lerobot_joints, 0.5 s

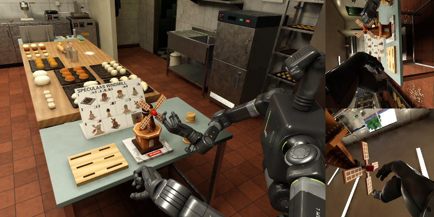R joints 47 24 -77 108 -71 -80 -10, 509 -94 261, 58 -64 51, 65 74 19, 34, tips 15 22 125, 24 72 126, 6 71 126, -10 40 66, -21 39 59. L joints 53 78 -42 99 116 -49 -94, 516 361 235, 73 -3 -68, -5 99 -9, 23, tips 15 -28 124, 24 -65 125, 6 -66 126, -10 -40 66, -21 -39 59. Torso joints 333. Base. Camera 336 836 812, 19 -86 -48, -97 -24 4
{"right_j1.pos": 46.7, "right_j2.pos": 23.8, "right_j3.pos": -76.9, "right_j4.pos": 107.6, "right_j5.pos": -70.9, "right_j6.pos": -80.3, "right_j7.pos": -10.3, "right_grip.pos": 36, "right_thumb_x.pos": 15.2, "right_thumb_y.pos": 22.1, "right_thumb_z.pos": 124.7, "right_index_x.pos": 24.2, "right_index_y.pos": 71.8, "right_index_z.pos": 125.9, "right_middle_x.pos": 5.9, "right_middle_y.pos": 71.3, "right_middle_z.pos": 125.7, "right_ring_x.pos": -9.9, "right_ring_y.pos": 40.0, "right_ring_z.pos": 65.6, "right_little_x.pos": -21.5, "right_little_y.pos": 39.3, "right_little_z.pos": 59.4, "left_j1.pos": 52.6, "left_j2.pos": 77.6, "left_j3.pos": -42.1, "left_j4.pos": 99.2, "left_j5.pos": 116.5, "left_j6.pos": -48.6, "left_j7.pos": -93.7, "left_grip.pos": 24, "left_thumb_x.pos": 15.3, "left_thumb_y.pos": -27.9, "left_thumb_z.pos": 124.4, "left_index_x.pos": 23.6, "left_index_y.pos": -65.4, "left_index_z.pos": 125.2, "left_middle_x.pos": 5.9, "left_middle_y.pos": -65.8, "left_middle_z.pos": 125.7, "left_ring_x.pos": -10.2, "left_ring_y.pos": -40.2, "left_ring_z.pos": 66.1, "left_little_x.pos": -21.1, "left_little_y.pos": -39.4, "left_little_z.pos": 59.4, "t1.pos": 333.5, "forward.pos": 0.0, "left.pos": 0.0, "turn_left.pos": 0.0}

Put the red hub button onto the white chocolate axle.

{"right_j1.pos": 45.6, "right_j2.pos": 46.5, "right_j3.pos": -74.3, "right_j4.pos": 120.3, "right_j5.pos": -67.9, "right_j6.pos": -77.4, "right_j7.pos": -1.5, "right_grip.pos": 36, "right_thumb_x.pos": 15.4, "right_thumb_y.pos": 22.1, "right_thumb_z.pos": 124.8, "right_index_x.pos": 24.1, "right_index_y.pos": 71.9, "right_index_z.pos": 125.9, "right_middle_x.pos": 5.9, "right_middle_y.pos": 71.4, "right_middle_z.pos": 125.6, "right_ring_x.pos": -9.9, "right_ring_y.pos": 40.0, "right_ring_z.pos": 65.7, "right_little_x.pos": -20.9, "right_little_y.pos": 38.6, "right_little_z.pos": 58.9, "left_j1.pos": 52.5, "left_j2.pos": 77.6, "left_j3.pos": -42.1, "left_j4.pos": 99.0, "left_j5.pos": 116.7, "left_j6.pos": -48.6, "left_j7.pos": -94.0, "left_grip.pos": 24, "left_thumb_x.pos": 15.2, "left_thumb_y.pos": -28.0, "left_thumb_z.pos": 124.4, "left_index_x.pos": 23.5, "left_index_y.pos": -65.4, "left_index_z.pos": 125.2, "left_middle_x.pos": 5.8, "left_middle_y.pos": -65.9, "left_middle_z.pos": 125.7, "left_ring_x.pos": -10.3, "left_ring_y.pos": -40.0, "left_ring_z.pos": 66.0, "left_little_x.pos": -21.5, "left_little_y.pos": -39.5, "left_little_z.pos": 58.7, "t1.pos": 333.3, "forward.pos": -0.1, "left.pos": 0.0, "turn_left.pos": 0.0}
